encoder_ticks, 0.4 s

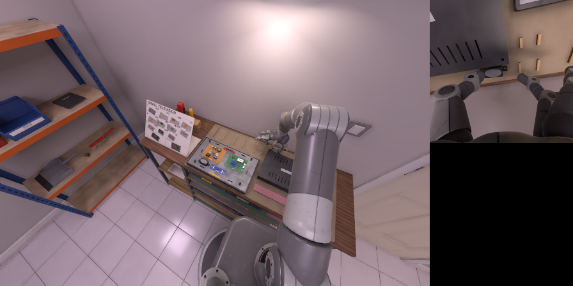R joints -13 53 -5 82 -7 44 -80, 726 109 943, 13 0 -99, 24 97 3, 71, tips 0 -49 176, 30 124 157, 0 46 178, -30 124 157. Torso joints 880. Base. Head 28 52. Camera 7 191 1743, 54 29 -79, 47 -88 0
1898,2653,1990,2980,1969,2548,1134,71,0,-49,176,30,124,157,0,46,178,-30,124,157,880,0,0,2048,2366,2639

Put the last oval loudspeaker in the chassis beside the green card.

1958,2687,2029,2944,1956,2533,1016,71,0,-49,176,30,124,157,0,45,178,-30,124,157,880,0,0,2048,2364,2639
